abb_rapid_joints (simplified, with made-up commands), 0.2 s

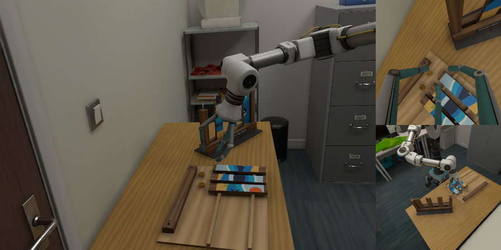R joints 60 63 -63 90 -119 69 32, 628 -393 80, 35 -9 -93, -93 8 -36, 59, tips 0 -35 199, 31 18 199, -31 18 199. Torso joints 317. Base. Camera 679 574 595, 3 -92 -38, -100 0 -8
MoveAbsJ [59.8,63.3,-63.3,89.7,-118.6,69.1,31.9], v10, fine, tool0;
g_MoveTo 58.6;
Set_thumb [0.0,-35.4,199.4];
Set_index [30.7,18.1,199.4];
Set_middle [-31.2,17.8,199.3];
Set_torso [317.2];
Set_base [0.0,0.0,0.0];

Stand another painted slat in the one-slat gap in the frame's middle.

MoveAbsJ [57.9,62.0,-63.0,88.8,-120.1,67.0,39.3], v100, fine, tool0;
g_MoveTo 58.5;
Set_thumb [0.0,-35.4,199.2];
Set_index [31.0,18.1,199.3];
Set_middle [-31.4,17.7,199.3];
